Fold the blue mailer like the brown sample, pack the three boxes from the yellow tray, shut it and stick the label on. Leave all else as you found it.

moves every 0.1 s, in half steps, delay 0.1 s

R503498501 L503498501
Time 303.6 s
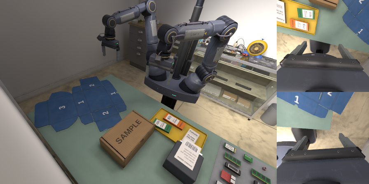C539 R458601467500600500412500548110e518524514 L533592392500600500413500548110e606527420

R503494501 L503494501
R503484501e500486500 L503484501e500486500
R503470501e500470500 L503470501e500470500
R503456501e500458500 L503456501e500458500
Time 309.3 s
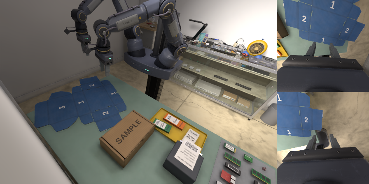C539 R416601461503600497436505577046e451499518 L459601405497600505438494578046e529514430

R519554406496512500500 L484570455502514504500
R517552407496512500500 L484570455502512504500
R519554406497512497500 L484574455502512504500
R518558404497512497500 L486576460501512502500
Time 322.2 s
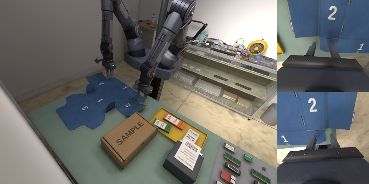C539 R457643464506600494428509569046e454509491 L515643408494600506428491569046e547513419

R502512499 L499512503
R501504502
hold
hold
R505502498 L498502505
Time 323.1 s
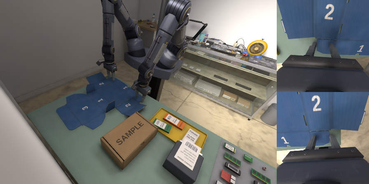C539 R459644463506600494428508569047e456511488 L513644409494600506428492569047e545514419

R508488499 L498488510
R508478494 L495478509
R509470491 L492472510
R512466488497500499500 L489466514
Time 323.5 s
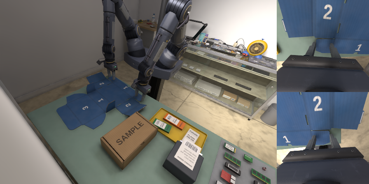C539 R459641463506600495428508569047e458508490 L513641410495600506428492569048e546511421

R517462484 L484462518
R525460478 L477460526
R531462471 L470464531
R535474466e513492505 L464474536
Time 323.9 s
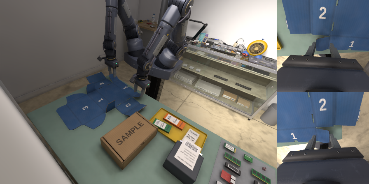C539 R462633460505600495429507570047e463503494 L510632413495600505428493569048e548506427

R540488462e510500493 L460488542
R546498457493500494500 L455498547505500506500
R551508453491498489500 L452510548509502511500
R547524454488498488500 L456526544512502512500
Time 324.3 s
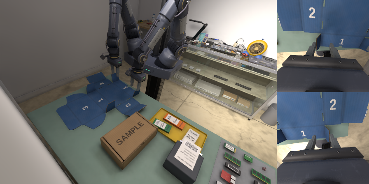C539 R470627452506600493429509570046e467501494 L502627421493600505428491569046e545503432

R540538462490500487500 L461538540514502511500
R529552472490500487500 L470552531514500511500
R519562483490500487500 L480562520512500512500
R515552484489500490500 L484552514510500513500
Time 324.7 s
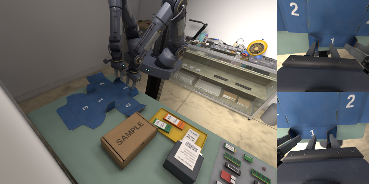C539 R477637444515598487430520569046e463508487 L495637427486598514429480568046e541510427

R512530492490500492500 L491530513507500510500
R508524499 L498524510505500506500
R504520500 L499520507
R503512501 L501512502
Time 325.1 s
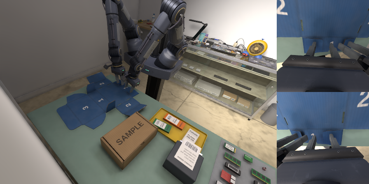C539 R479641444517597483430524568046e459512483 L494641429483597517430476567046e540514421

R501504502
R496490506501500502500 L505490498497500499500
R490474511503500503500 L511474491496500495500
R481466522505500506500 L520466482493500494500
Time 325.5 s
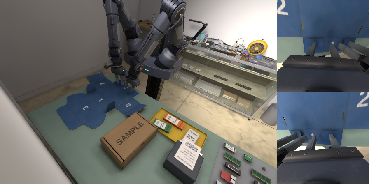C539 R477639445516597484430522568046e460510485 L495639428484598515430478568046e540512423

R476470529508500512474 L527470477490500493484
R475488531504500518500 L529484472482500499500
R476504529498502525500 L524494471475498509500
R477512528495502528500 L521498473472498517500
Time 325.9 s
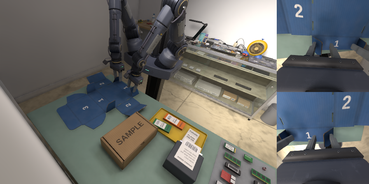C539 R472636450504599487428512569039e469505487 L500635422484599504429486569046e542507429

R479510527493502529500 L522498475471498518500
R479510527493502527500 L522498475471498518500
R481508526494502525500 L518498477472498517500
R488504517497502517500 L513498485483498510500
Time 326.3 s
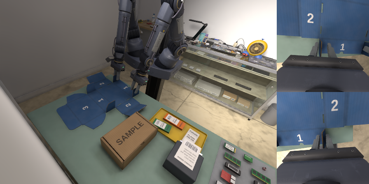C539 R468638456485597482428502569020e488505481 L504635417471595484430491571030e539504436

hold
R498500501499500503500 L500500500
R500500500498500501480
R501500502500500500500
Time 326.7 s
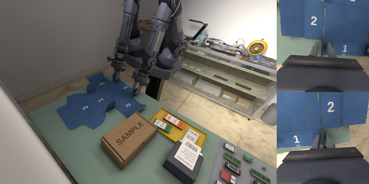C539 R467638456482596481428500570020e493506480 L505635416470594481430492571030e537504438

hold
hold
hold
hold
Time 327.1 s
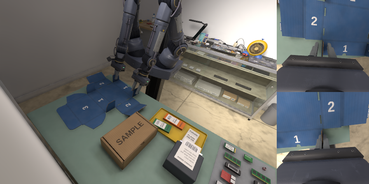C539 R467639456482597482428500570002e492506480 L505635416470594481430492570030e537504438

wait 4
R502498504 L502498504
hold
hold
hold
R501498502510500489500 L497498499494500505484
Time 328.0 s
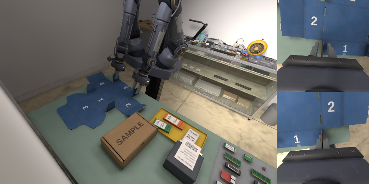C539 R467638456482597482428500570002e492506480 L505635416470594481430492570030e537504438

R499494503523500479500 L495496498486498508500
R494490501528500474500 L492496497483498510500
R493490499527500472500 L494496496483498510500e456510538
R496490495527502472500 L496494495483498510500
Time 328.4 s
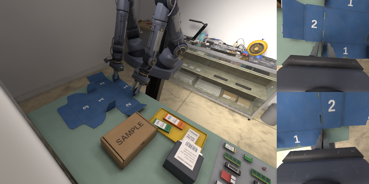C539 R467637456495600496428499569002e472505485 L504634415465590473429494570014e530505444

R495492494529502472500 L496494495483498510500
R493494494529500472500 L495494494483500510500
R492496493529500472500 L496494495481500511500
R495498494529500472500 L494494496482498513500
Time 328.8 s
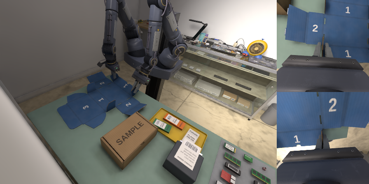C539 R465635454515598516428500569002e459512485 L502633414459583462429498570014e522508450

R495498494528500474500 L495494498485498511500
R498498496519500483500 L497496497490498507500
R500500500
hold
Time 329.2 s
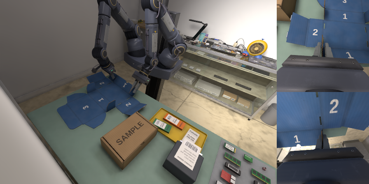C539 R463635453529591530428500569002e454518481 L501633413455576454428500570014e517511453

L503500501500500500486
L503500501
hold
hold
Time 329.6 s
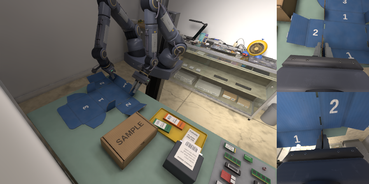C539 R464635453528591530428500569002e454518481 L502633413455576454428500570007e517511453

hold
hold
R501500502501500497512
hold
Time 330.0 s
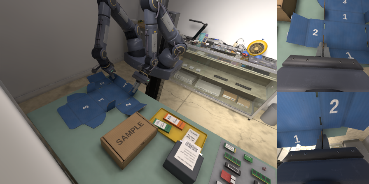C539 R464635453529591530428500570002e454518481 L501633413455577454428500570002e517511453

R501500502502500499500
hold
hold
hold
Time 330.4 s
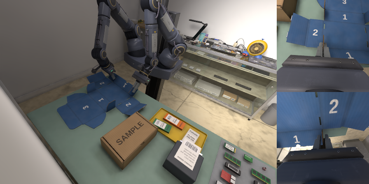C539 R463635453529591530428500570014e454518481 L501633413455576453428500570002e517512453

R502498499500500500526 L501500502503500497500
R494500492 L497502497512500488500
R483502481 L493502494521500479500
R466502465 L491502491526500475500
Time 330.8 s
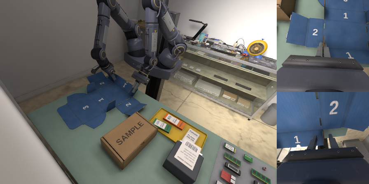C539 R462635451529591530428500570040e453519480 L501633412460582459428500570002e522508452

R452504452 L491502491528500474500
R443504442 L491504491528500474500
R442506440 L491504491527500472500
R442506439500500500500 L494506492527500472500
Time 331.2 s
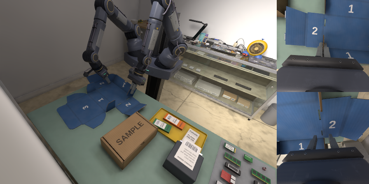C539 R451636440529591530428500570040e450528476 L498634410476594476428500570002e531505444

R442506440 L494506492526500475500
R442504440 L495508494526500475500
R442504440498500501474 L495508494525500473500
R443506442 L495510494527500472500
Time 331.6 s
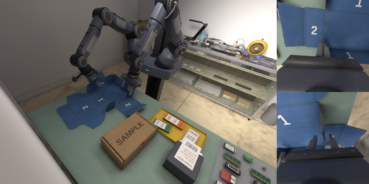C539 R439637427530591531428500570040e447541470 L497635408494600494428500570002e533509434

R449506446 L495510494527500472500
R463504462 L496510495526500475500
R476500476 L497510497524500476500
L500506500515500484500
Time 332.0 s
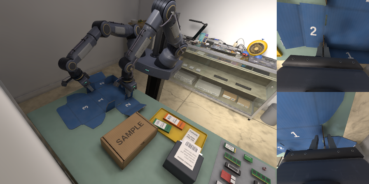C539 R430639418529591530428500570016e446555466 L495637406512599512429500570002e529517426

L501502502
R501498502
R503498501500500500486
hold
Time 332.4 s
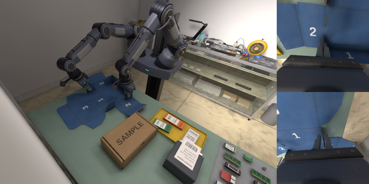C539 R430638418529591530428500570003e447556465 L495637406514598515429500570002e528519425

hold
hold
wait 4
Re511506491
R501498502497500503500
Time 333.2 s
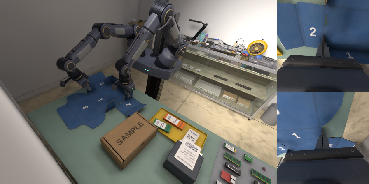C539 R430638418530591530428500570002e447556465 L495637406514598515429500570002e528519425

R504494505488500512500
R505488506479500522500e521402517
R509486509473500528500e530390524
R509486511473500528500
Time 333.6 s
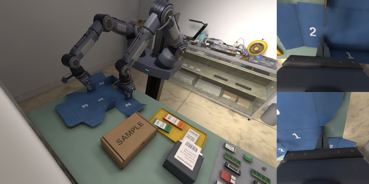C539 R431637419518597519429499570002e452539468 L495637406514598515429500570002e528519425

R509486511471498528500
R509486511469498529500
R509488511469498529500
R509490511471498528500
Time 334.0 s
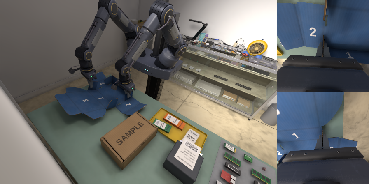C539 R433634421498600498429500570002e459522474 L495637406514598514429500570002e528519426

R510490513471498528500
R512492512470498531500
R511494510472498530500
R512496512472498530500
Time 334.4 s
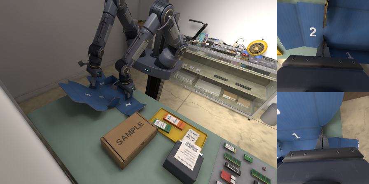C539 R435633423478595478429500570002e471513476 L495637406514598515429500570002e528519425

R512498512471498528500
R513500514471498528500
R512502512473498528500
R512502512474500529500
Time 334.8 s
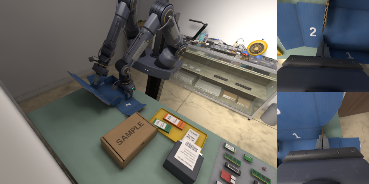C539 R438632426459580457428501569002e491514471 L495637406514598515429500570002e528519425

R512504512474500529500
R512506512472500530500
R509508511471498528500
R509508511471498528500
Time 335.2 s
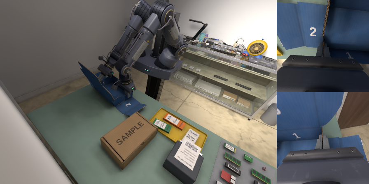C539 R440632428446562444428500570002e513529464 L495637406514598515429500570002e528519425

R511510510473500528500e572600474
R512510512475500527500e550588480 L501498502502500499520
R509508509484500518500e518552487
Re501522493
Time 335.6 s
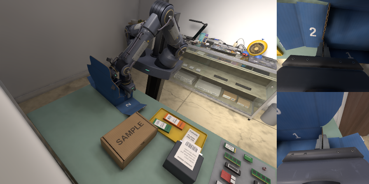C539 R442633430437544435428500570002e522543460 L495638406514598515429500570009e528519425

L499496503500500500500
hold
L501500502
R499506503 L500496500498500501500
L498478501491500509500
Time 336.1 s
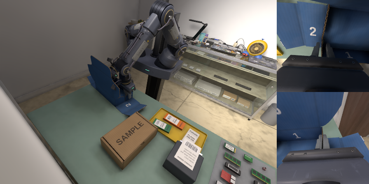C539 R442633430437543435428500570002e522543460 L495637406514598515428500570022e528519425

L497458499481500517500
L498444495476500524500
L501442488474500525478
L515452469474500525500
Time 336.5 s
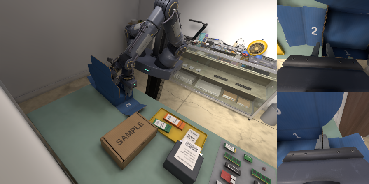C539 R442633430437543435428500570002e522543460 L495629405501600502429500570022e536508432

L529468447474500525500
L544484423474500525500
L554494412476500524500
L558498406476500524500
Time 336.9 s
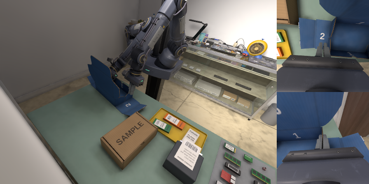C539 R442633430437543435428500570002e522543460 L501624393484597483428500570000e548503431

L558500406476500524500
L553510414475500522500
L544526427478500519500
L525554458488500512500
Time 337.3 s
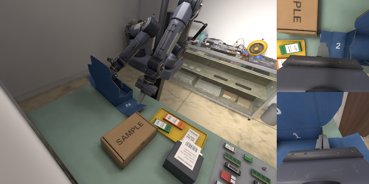C539 R442633430437543435428500569002e522543460 L513625374468589467429500570000e561507421

L509578485
L498578501
L496560506
R499506503495500504500 L498532505
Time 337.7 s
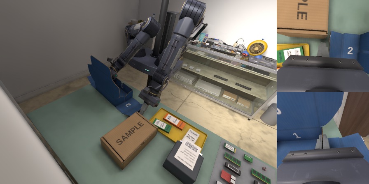C539 R442633430437544435428500570002e522543460 L515640370465587465429500570000e556517411

hold
L501500502
hold
L497498503
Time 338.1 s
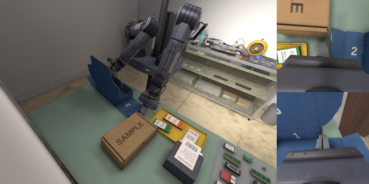C539 R442633431437543435428500570002e522543460 L515643370465587465428500570000e555519410

L490494507498502501500
L485492511
L484486514500502500500
L485480516
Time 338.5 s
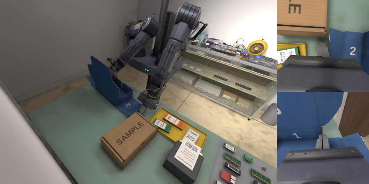C539 R442633431437543435428500570002e522543460 L513642371464586464429500570000e554518412

L486478517
L484480518
L482482519
L482482519500500500514
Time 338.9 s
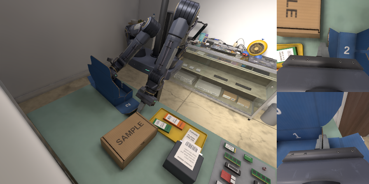C539 R442633431437543436428500570002e522543460 L510638374464587465429500571000e552514415

L482488523
L481494526
L477496528
L477492526498500501525
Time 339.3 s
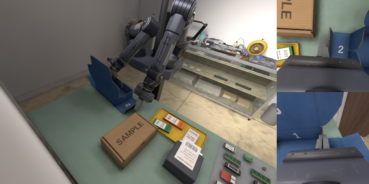C539 R442633431437544436428500570002e522543460 L506636379464587465429499571014e547512419

L481476522
L483458521496500502515
L484450518495500504500
L481454522494502507515
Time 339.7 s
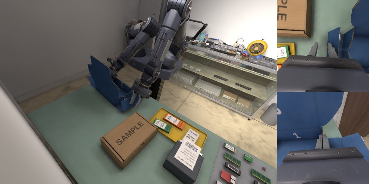C539 R442633431437543435428500570002e522543460 L503630382463586463429500571042e546507426

L478458523493500508500
L472464530493500508500
L466472535493500508500
L463482539491500509500
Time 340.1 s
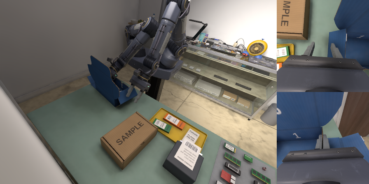C539 R442633431437543435428500570002e522543460 L497622388458581459429500571056e544503434

L458494543
L457504546
L470508531
hold
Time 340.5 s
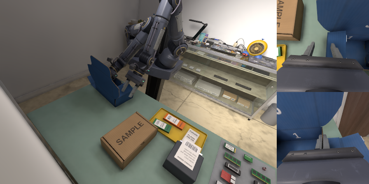C539 R442633431437544436428500570002e522543460 L490622396457579456429500571056e535503442

hold
L499498503
hold
L499500503
L496514500500502500500
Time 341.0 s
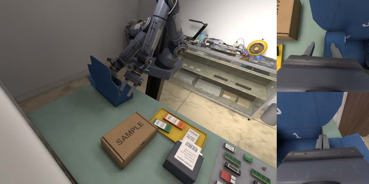C539 R442633431437544436428500570002e522543460 L490622396457579456429500571056e535503442

L493524499
L494520496
Le499510483
L499506498500500500474
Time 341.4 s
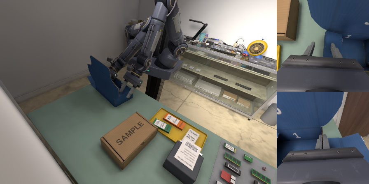C539 R442633431437544436428500570002e522543460 L488625395456579457430500572056e533505439

L495520498
L490532498
L493528499e486524478
Le500514480
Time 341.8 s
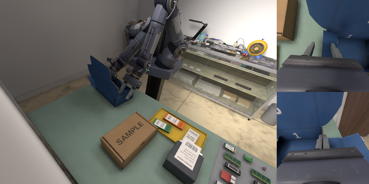C539 R442633431437544436428500570002e521543460 L486628396454578458431498572046e533508435

L506516493498498496468
L507532490e480524485
L499548494e463536486
L498552495e465538485
